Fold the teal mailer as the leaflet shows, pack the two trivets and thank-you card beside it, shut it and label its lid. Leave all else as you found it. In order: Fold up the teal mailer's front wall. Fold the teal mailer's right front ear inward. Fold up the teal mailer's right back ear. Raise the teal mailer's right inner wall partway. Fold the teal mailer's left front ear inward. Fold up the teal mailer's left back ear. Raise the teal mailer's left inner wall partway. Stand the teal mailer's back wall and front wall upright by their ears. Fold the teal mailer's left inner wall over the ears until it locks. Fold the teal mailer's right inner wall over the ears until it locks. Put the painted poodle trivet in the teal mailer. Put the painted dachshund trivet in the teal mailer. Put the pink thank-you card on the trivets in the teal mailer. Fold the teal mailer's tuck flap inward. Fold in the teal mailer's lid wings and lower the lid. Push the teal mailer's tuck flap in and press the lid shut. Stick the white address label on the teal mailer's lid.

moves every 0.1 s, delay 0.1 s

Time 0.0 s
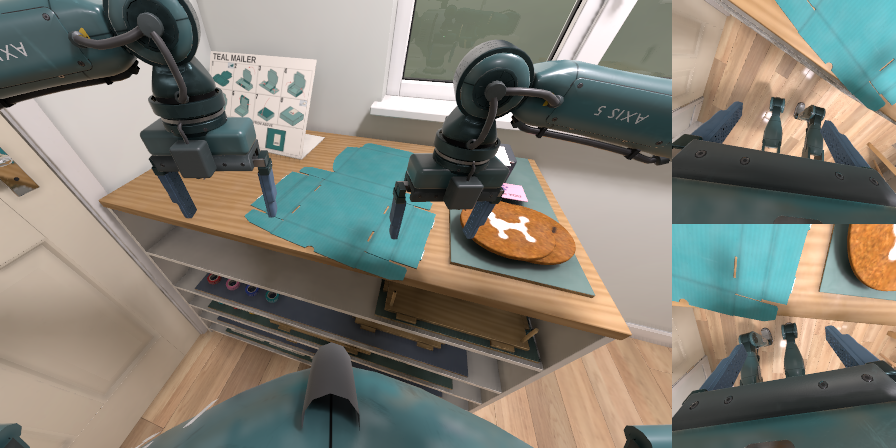C543 R536569319499600500600501500110e605526292 L459559319500600500600500501110e391516290

hold
R500498500 L500498500
R500494500e500494500 L500494500e500494500
R500487500e500487500 L500487500e500487500
R500481500e500481500 L500481500e500481500
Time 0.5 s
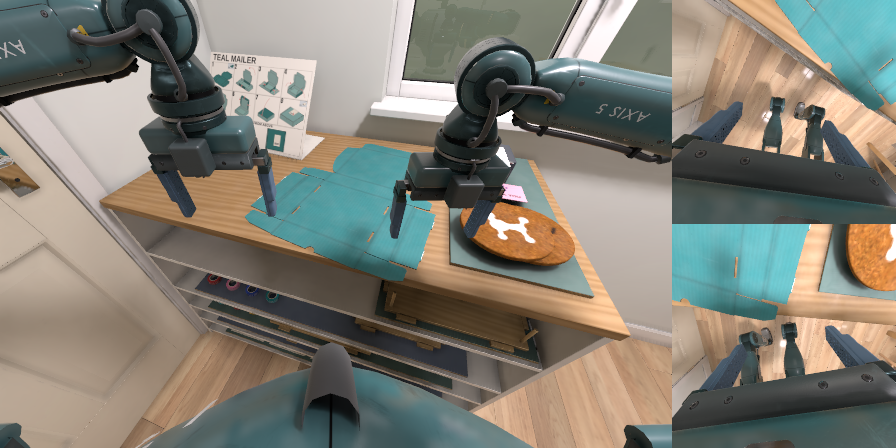C543 R536568319499600500600501500110e605527292 L459559319500600500600500501110e391516290

R500476500e500478500 L500476500e500478500
R500473500e499476500 L500473500e501476500
R500476500e499477500 L500475500e501477500
R500479500e500479500 L500479500e500479500
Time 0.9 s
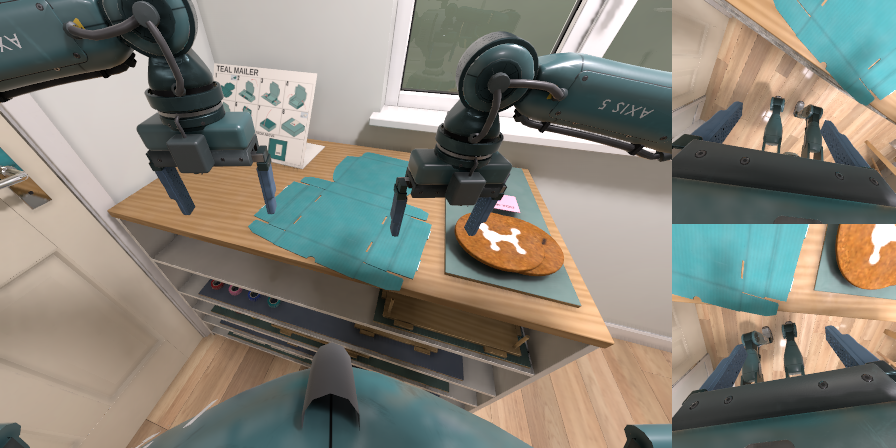C543 R536567319499600500600501500110e605526292 L459558320500600500600500501110e391516290

R500479500e500479500 L500480500e500479500
R500480500e500479500 L500481500e500479500
R500480500e500479500 L500480500e500479500
R500479500e500479500 L500479500e500479500
